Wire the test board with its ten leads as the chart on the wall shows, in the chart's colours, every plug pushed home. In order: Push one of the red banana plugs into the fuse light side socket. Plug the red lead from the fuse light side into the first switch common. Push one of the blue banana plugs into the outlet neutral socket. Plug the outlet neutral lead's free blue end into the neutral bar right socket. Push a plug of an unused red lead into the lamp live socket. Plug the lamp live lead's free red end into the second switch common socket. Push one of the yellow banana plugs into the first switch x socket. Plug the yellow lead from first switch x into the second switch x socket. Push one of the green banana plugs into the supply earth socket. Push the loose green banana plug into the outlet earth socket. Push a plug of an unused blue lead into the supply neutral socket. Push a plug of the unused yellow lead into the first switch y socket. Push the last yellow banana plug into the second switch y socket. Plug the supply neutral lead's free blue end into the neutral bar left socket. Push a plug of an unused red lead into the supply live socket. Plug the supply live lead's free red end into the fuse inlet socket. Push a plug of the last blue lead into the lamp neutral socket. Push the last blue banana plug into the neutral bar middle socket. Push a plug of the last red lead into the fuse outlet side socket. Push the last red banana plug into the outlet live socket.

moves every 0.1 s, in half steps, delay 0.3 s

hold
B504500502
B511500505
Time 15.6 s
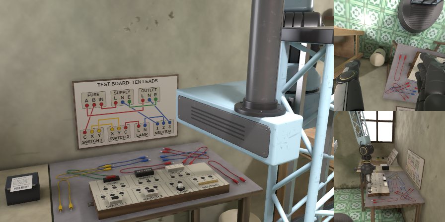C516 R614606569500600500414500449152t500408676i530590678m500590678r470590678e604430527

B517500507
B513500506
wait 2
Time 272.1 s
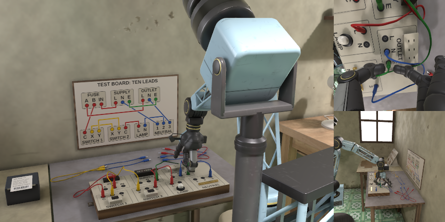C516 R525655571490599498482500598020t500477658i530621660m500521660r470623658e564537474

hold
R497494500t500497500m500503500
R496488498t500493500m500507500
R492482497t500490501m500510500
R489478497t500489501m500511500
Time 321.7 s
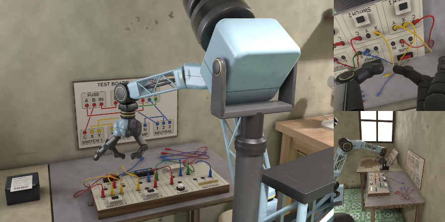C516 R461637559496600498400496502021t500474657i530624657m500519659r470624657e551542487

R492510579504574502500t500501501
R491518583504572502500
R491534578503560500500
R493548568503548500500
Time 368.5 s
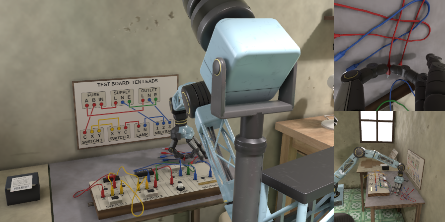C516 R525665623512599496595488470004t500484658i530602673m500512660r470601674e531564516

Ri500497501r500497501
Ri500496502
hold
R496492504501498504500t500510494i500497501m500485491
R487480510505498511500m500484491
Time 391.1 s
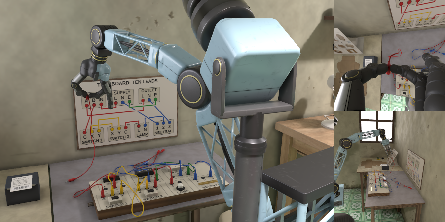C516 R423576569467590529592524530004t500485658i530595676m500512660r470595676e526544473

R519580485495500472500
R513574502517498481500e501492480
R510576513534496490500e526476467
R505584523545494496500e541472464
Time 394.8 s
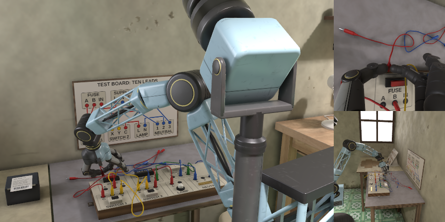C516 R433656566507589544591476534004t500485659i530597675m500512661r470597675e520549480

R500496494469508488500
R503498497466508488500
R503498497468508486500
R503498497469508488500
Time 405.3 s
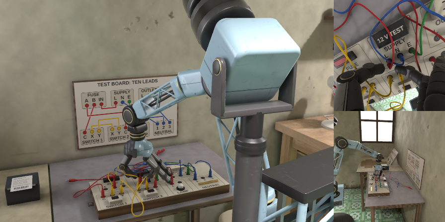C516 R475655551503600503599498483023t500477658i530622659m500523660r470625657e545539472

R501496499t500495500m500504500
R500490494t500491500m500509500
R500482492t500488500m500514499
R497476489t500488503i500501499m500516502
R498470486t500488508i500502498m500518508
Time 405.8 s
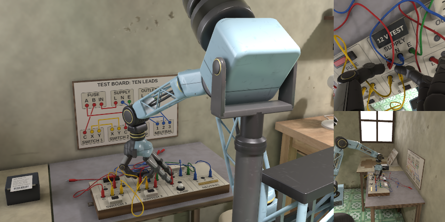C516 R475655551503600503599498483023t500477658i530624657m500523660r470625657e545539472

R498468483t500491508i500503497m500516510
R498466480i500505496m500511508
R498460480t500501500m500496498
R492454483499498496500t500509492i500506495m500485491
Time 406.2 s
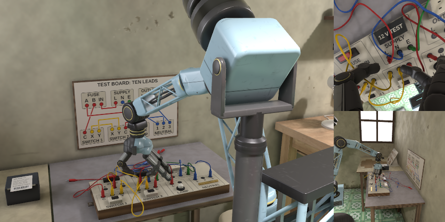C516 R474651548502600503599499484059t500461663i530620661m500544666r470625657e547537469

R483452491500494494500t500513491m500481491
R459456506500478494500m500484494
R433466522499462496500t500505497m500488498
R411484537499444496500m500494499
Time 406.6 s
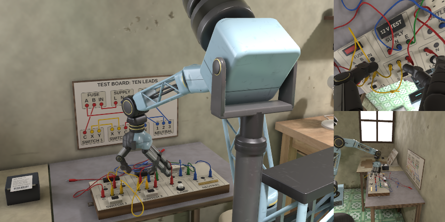C516 R474644545501600503599500485058t500461665i530620661m500542665r470625657e549536466

R404496541499432496500t500501500m500495500e444532575
R398500541499424499500t500502501m500495500
R401502544499422499500t500504501
R400502543500422500500t500501501m500499500
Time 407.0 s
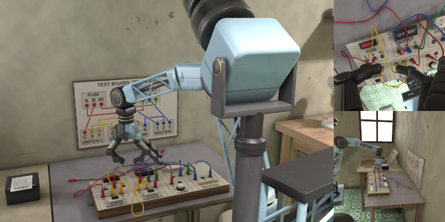C516 R462637549503600503600497509031t500471657i530624657m500525660r470625657e543539472

R400502540501422499500t500505498i500497502m500495497r500498502
R400502540501422499500t500501500i500501500m500499500r500499500
R400504540501422499500t500504500i500501499m500500501
R401506541503424500500t500504499i500499501m500494498r500499501
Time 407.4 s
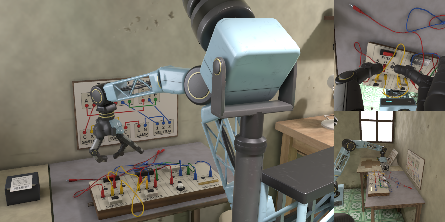C516 R442636557503600504581495558025t500473658i530624657m500521660r470625657e531547487

R401514541501426501500t500501500i500501500m500501500r500504497
R409530537501438501500t500501501m500502501
R414552535503450500500t500500501
R427568531503462500500r500503497e444572542
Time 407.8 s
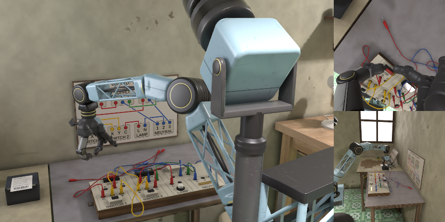C516 R423637565502600506539494592019t500477657i530624657m500518659r470620661e518559500

R440574524501470501500
R463576516501482501500r500503497
R480572505
R494564500501498501500
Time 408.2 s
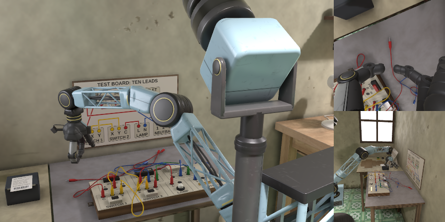C516 R405645573501600506503494600020t500477658i530625657m500520660r470623659e505574510

R500550503
R501528501
hold
hold
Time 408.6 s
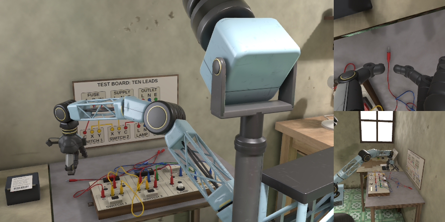C516 R400659575500600507494493600020t500477658i530625657m500520660r470622659e500581514

hold
hold
R500514500
R500530500500498500500
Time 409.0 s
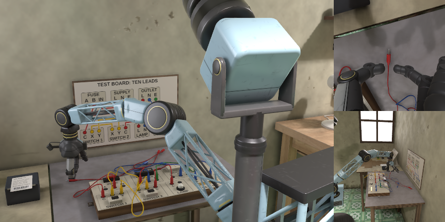C516 R400663575500600507494493600020t500477658i530625657m500520660r470622659e501581514

R500538500
R501534499
R501522499
R500516500
R501506501
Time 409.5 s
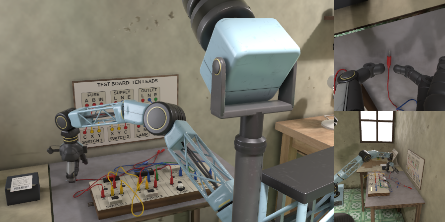C516 R400668575500600507493493600020t500477658i530625657m500520660r470622659e500582515

hold
hold
R500502503
R500500503
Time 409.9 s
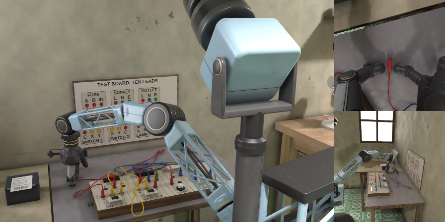C516 R400671575500600507493493600019t500478657i530625657m500520660r470622659e500582515

R500500503
R500502503
Rt500503501m500496500r500503497
Rt500505500m500495500
Rm500495500
Rt500504500m500495500r500503497
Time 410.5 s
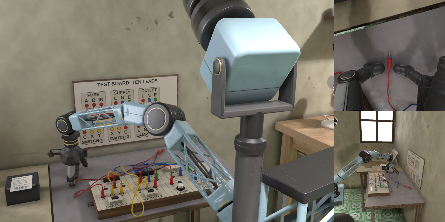C516 R400671575500600507493493600019t500477658i530625657m500520660r470622659e500583515

Rm500495500
Rt500503501m500495500
Rt500499500i500499501m500498499r500503497
Rt500501499i500496504m500496497r500500499
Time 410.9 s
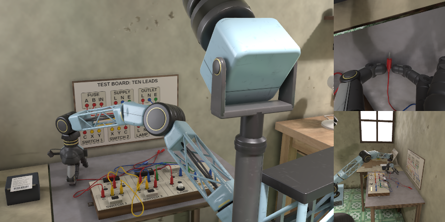C516 R400671575500600507493493600009t500482657i530625657m500515660r470621660e500583515

Ri500493506r500496503
Rt500503499i500491507m500495498r500495504
Ri500492506r500497503
Ri500496503r500499501
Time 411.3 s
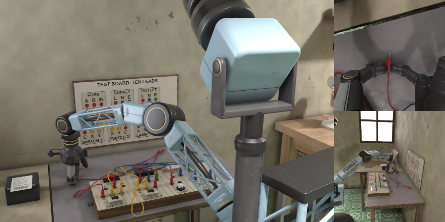C516 R400671575500600507493493600007t500482657i530623659m500512660r470618663e500583515

Rr500499501
Rt500504499m500494497
R500500500t500506497m500490494
R500496500t500508496i500501499m500486492r500499501
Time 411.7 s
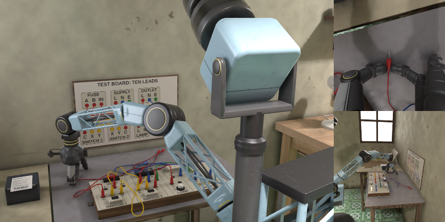C516 R400671575500600507493493600006t500483657i530610669m500512660r470612667e500583515

R500490500t500507497i500499500m500489494r500498501
R500482500t500505498i500501499m500493497r500499500
R500462500i500505497m500492496r500501499
R503442500t500506497m500491495r500505497
R504420499501496499500t500507497m500490495e507488493
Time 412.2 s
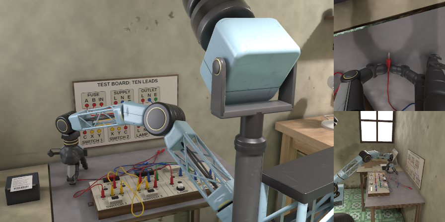C516 R400670575500600507493493600004t500484657i530607671m500511659r470610669e500582515

R507412499502488496500t500507496i500503498m500489494
R514410498502474490500
R521420493503458483500t500508496i500500499m500487493r500499500
R526446492506448480500
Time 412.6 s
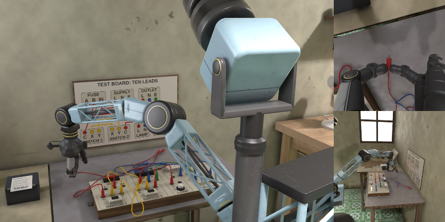C516 R401657575500600507491493599004t500484658i530610669m500511660r470611668e501580513

R527470494510442479500t500509495i500498501m500486492r500496503
R527490494513440479500i500492505r500492505
R526496492513440479500r500493504
R526500492516442482500r500498501
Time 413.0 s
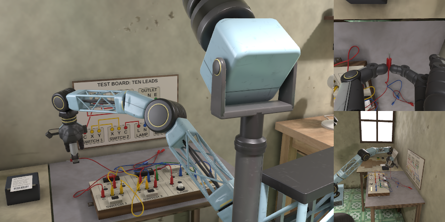C516 R404644574506599511467492594004t500484658i530609669m500511660r470610669e501578511

R524498494517442483500i500497502r500498501e539456477
R526498492520442486500i500498501r500497502e547450474
R526498492522440488500e555446470
R527498491523440492500
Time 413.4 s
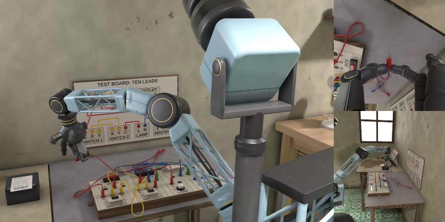C516 R410643573513596523431492572004t500484658i530602673m500511660r470603673e505571507

R526496492523442495500i500499500r500500499
R526500492521442496500
R526500492523442498500i500498501r500499500
R530502491524442502500i500497501r500496502
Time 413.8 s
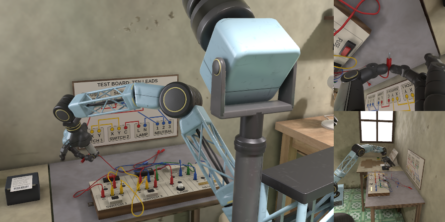C516 R415643572507591542407491536004t500484658i530600675m500511660r470601674e515561501

R531506489521442505500
R533518491518450505500
R528528495514460506500i500498501r500497501
R517538495507476504500
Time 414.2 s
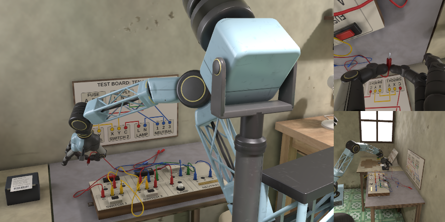C516 R419643571489583555401490495004t500484658i530598675m500511660r470599674e529550492

R510542499
R501542499500498500500
R499534499
R500518500e497504511
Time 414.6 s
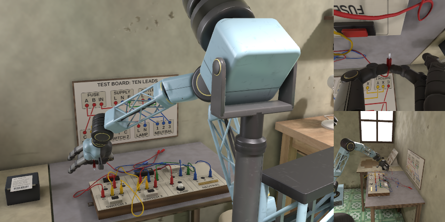C516 R424649570470576558407490465004t500484658i530595677m500511660r470595676e538545486

hold
hold
hold
hold
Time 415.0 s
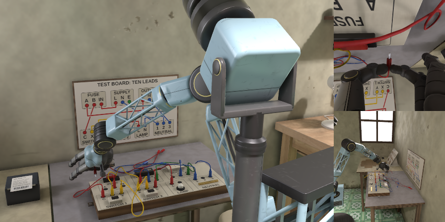C516 R424654569470576558407490465004t500484658i530594677m500511660r470594676e537546488

R502506496501500501500t500507496m500488494
R503512492t500506496m500490495
R505516487504500502500t500505497m500492496
R506514489m500493497
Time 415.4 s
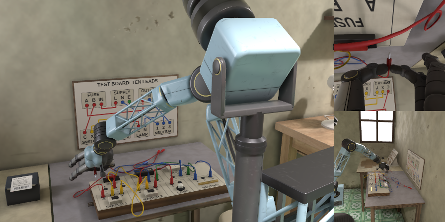C516 R424654570470576558407490465004t500484658i530594677m500511660r470594676e537546488

R505512485
R505508487t500504498m500494497
R506500492490500496500
R506494494478498491500i500501499
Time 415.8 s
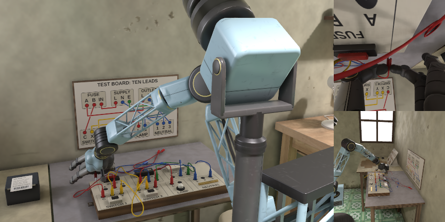C516 R425658567469575559407490465004t500484658i530594677m500511660r470594676e536545487

R506488497469498488500r500501499
R504488496468496489500i500502499m500494497r500502499
R500490494468496489500t500504498i500503499r500503499
R502492496468496489500m500494497
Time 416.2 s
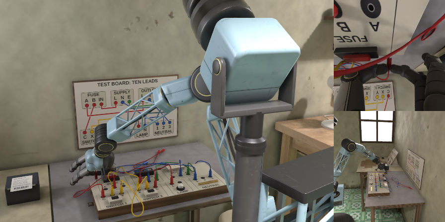C516 R426657565473582550407490466004t500484658i530595676m500512661r470594676e539546490

R502492496466496488500i500502499r500502499
R503492497468496486500
R503494497468498486500
R502496496469498488500
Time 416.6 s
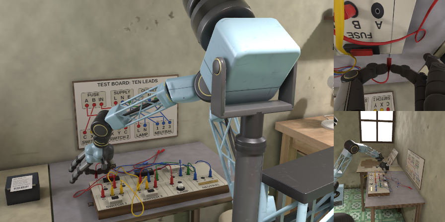C516 R427656564477592533407489465005t500484658i530598675m500512661r470598675e541549498

R502496496468496489500
R503494494468496489500
R503498497466496488500i500501499r500501499
R503498494468496486500
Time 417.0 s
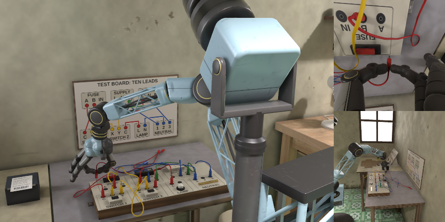C516 R428655562485598509407489465005t500484658i530598675m500512661r470598674e540557511

R502500496468496486500
R503500494471498487500
R503500497480500491500
hold
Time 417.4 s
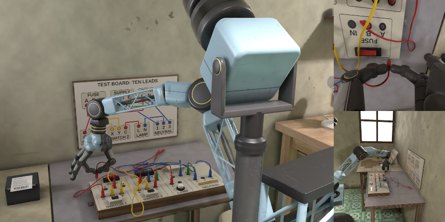C516 R428654560493599487407489465004t500484658i530599674m500512661r470599674e536566521

hold
hold
hold
R500500500
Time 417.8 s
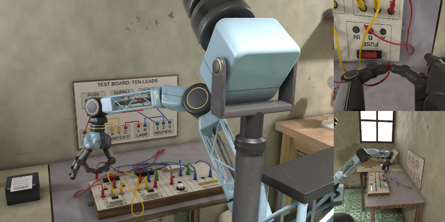C516 R429654560497598479407490465004t500484658i530599674m500512661r470599674e534570525

Rt500506496i500504499m500490494r500504499
Rt500511493i500504498m500482489
R500496503t500515490i500500501m500477484r500500501
R497494508i500496502r500496502
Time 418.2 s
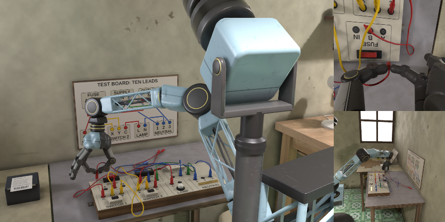C516 R429654560497598479407490466004t500484658i530599674m500512661r470599673e534570525

R495490515i500495503m500476484
R491486522
R489478529i500497501r500497501
R488472531
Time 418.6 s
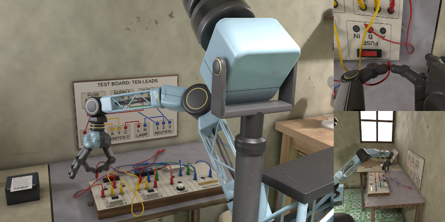C516 R428653561497598479407490466004t500484658i530600674m500512661r470600674e533570525

R491460525i500498500r500497501
R495442515500502500500e492504500
R507430502500510500500e507486487
R522432488503526500500e528462471
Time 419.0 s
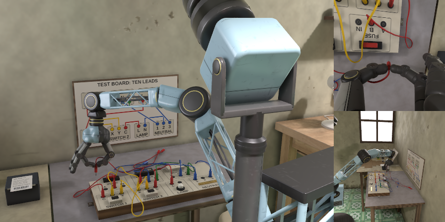C516 R426647567497598478407490466004t500484658i530596676m500512661r470596676e529574527

R533448477504542499500e545440454
R542468471506556497500e552430442
R543486470504562496500e551430435
R543494470504566496500e547436430
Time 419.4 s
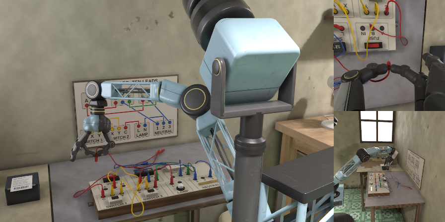C516 R428636566494598480403490477004t500484658i530595676m500512661r470595676e531571524

R543496470504566496500e540442429
R542498471504566496500
R540498470503566494500
R542498471503566492500
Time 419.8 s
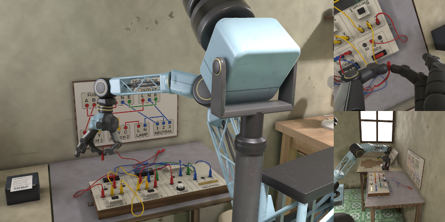C516 R438633559490599488403493525004t500484658i530595676m500512661r470595676e543554508

R543500470502566493500
R543500470502566493500
R545506469502564493500
R548514466500560492500
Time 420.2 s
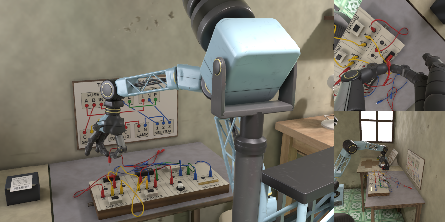C516 R445633554490599495421495561004t500484658i530595676m500512661r470595676e546547497

R545526469499550493500
R532534478499534496500
R517544489499518499500
R507548496
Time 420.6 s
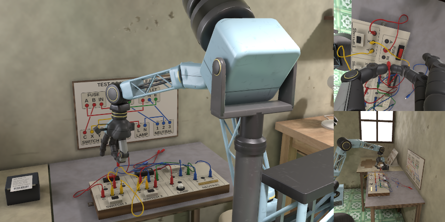C516 R454635548493600499455498589004t500484658i530595676m500512661r470595676e549541483

R501544499
R500538500
R500526500
hold
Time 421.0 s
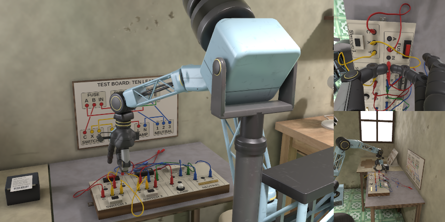C516 R457645546494600499466499594004t500484658i530595676m500512661r470595676e550540481

hold
hold
hold
R500506500503500497500
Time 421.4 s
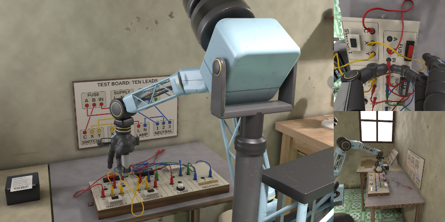C516 R457648546494600499465499594004t500484658i530595676m500512661r470595676e549541482

R500510500
R500514500503500497500
R501512501504500499500
R500512500
R499510499e503502509
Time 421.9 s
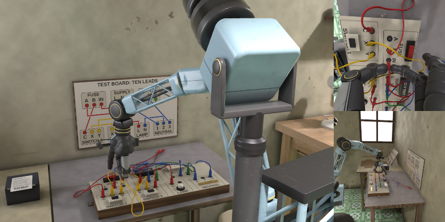C516 R457650546495600501465498594004t500484658i530595676m500512661r470595676e549541482

R500510500
R501510501
hold
hold
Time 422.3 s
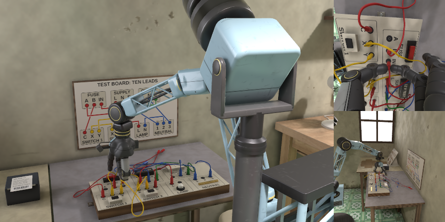C516 R457652546496600502465496594004t500484658i530595676m500512661r470595676e548541483

hold
R501506499
R501510499
R500514500
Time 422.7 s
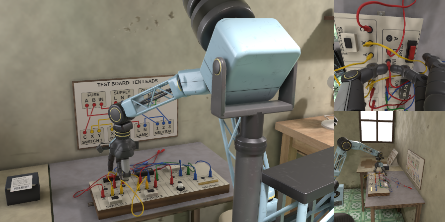C516 R457653546496600502465496594004t500484658i530595676m500512661r470595676e548541484

R500516500
R500514500
R500516500
R500518500
